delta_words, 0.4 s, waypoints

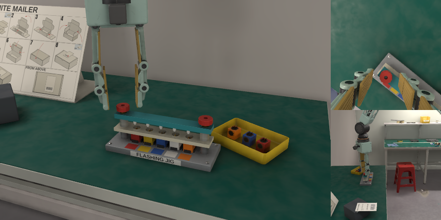R -99 294 712, 0 100 0, 98 0 17, 60. Camera 416, 0 42 91, 100 1 0

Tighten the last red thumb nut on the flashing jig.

R up 71
